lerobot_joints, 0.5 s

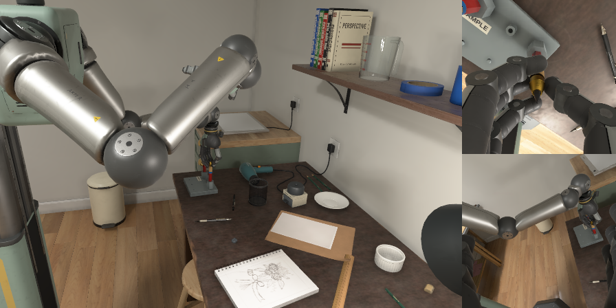R joints 52 45 -30 106 -68 35 170, 496 -56 1354, -12 96 -25, 92 1 -38, 126, tips 0 -75 145, 23 74 147, 0 74 147, -23 74 147. L joints 23 6 6 71 34 -96 90, 578 364 905, 1 0 -100, 65 -76 0, 10, tips 0 13 144, 23 -2 145, 0 -15 147, -23 -3 145. Torso joints 927. Base. Camera 313 -984 1520, 24 89 -38, 97 -25 3
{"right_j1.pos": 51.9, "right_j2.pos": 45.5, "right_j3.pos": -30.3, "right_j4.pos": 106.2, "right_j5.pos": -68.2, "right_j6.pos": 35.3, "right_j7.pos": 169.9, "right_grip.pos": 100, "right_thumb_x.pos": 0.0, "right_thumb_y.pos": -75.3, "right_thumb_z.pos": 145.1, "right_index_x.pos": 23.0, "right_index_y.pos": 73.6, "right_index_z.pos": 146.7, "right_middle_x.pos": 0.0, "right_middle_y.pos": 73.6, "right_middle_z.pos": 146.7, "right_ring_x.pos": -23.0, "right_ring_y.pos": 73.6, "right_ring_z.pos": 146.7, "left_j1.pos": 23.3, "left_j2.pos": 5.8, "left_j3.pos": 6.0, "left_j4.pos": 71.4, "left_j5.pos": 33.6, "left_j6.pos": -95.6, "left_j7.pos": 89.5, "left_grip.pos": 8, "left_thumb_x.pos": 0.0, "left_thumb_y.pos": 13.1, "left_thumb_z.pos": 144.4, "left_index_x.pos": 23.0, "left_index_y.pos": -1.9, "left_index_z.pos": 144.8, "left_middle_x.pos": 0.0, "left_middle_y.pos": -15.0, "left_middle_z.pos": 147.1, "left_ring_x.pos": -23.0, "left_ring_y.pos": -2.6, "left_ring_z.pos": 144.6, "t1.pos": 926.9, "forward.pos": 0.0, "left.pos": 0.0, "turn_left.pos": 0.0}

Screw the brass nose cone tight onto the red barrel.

{"right_j1.pos": 51.9, "right_j2.pos": 45.5, "right_j3.pos": -30.3, "right_j4.pos": 106.2, "right_j5.pos": -68.2, "right_j6.pos": 35.3, "right_j7.pos": 169.9, "right_grip.pos": 100, "right_thumb_x.pos": 0.0, "right_thumb_y.pos": -75.3, "right_thumb_z.pos": 145.1, "right_index_x.pos": 23.0, "right_index_y.pos": 73.6, "right_index_z.pos": 146.8, "right_middle_x.pos": 0.0, "right_middle_y.pos": 73.6, "right_middle_z.pos": 146.8, "right_ring_x.pos": -23.0, "right_ring_y.pos": 73.6, "right_ring_z.pos": 146.8, "left_j1.pos": 20.7, "left_j2.pos": 5.1, "left_j3.pos": 12.5, "left_j4.pos": 75.2, "left_j5.pos": 4.9, "left_j6.pos": -95.8, "left_j7.pos": 49.1, "left_grip.pos": 0, "left_thumb_x.pos": 0.0, "left_thumb_y.pos": 6.5, "left_thumb_z.pos": 141.3, "left_index_x.pos": 23.0, "left_index_y.pos": -2.2, "left_index_z.pos": 144.9, "left_middle_x.pos": 0.0, "left_middle_y.pos": -4.2, "left_middle_z.pos": 143.2, "left_ring_x.pos": -23.0, "left_ring_y.pos": -2.9, "left_ring_z.pos": 144.6, "t1.pos": 926.9, "forward.pos": 0.0, "left.pos": 0.0, "turn_left.pos": 0.0}
